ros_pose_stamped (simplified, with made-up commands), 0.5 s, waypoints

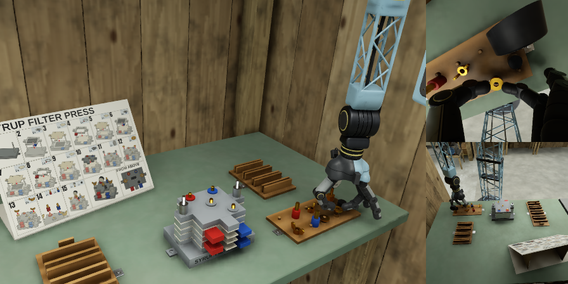R 615 -2 885, 0 0 -100, -11 -99 0, 20, tips 0 -24 158, 30 103 172, 0 19 160, -30 105 171. Base. Camera -208 553 1481, 90 -18 -40, -17 -98 6
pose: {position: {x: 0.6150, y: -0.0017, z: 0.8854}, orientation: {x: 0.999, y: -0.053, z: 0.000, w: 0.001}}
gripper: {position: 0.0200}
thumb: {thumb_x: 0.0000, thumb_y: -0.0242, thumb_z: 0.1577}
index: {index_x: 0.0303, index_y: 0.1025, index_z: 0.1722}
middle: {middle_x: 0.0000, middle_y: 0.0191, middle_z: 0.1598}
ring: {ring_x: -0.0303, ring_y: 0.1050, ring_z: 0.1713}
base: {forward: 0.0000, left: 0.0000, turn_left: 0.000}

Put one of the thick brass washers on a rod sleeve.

pose: {position: {x: 0.6146, y: -0.0007, z: 1.0008}, orientation: {x: 0.999, y: -0.053, z: -0.001, w: 0.001}}
gripper: {position: 0.0052}
thumb: {thumb_x: 0.0000, thumb_y: -0.0219, thumb_z: 0.1565}
index: {index_x: 0.0303, index_y: 0.1004, index_z: 0.1735}
middle: {middle_x: 0.0000, middle_y: 0.0150, middle_z: 0.1578}
ring: {ring_x: -0.0303, ring_y: 0.1010, ring_z: 0.1733}
base: {forward: -0.0001, left: 0.0000, turn_left: 0.000}
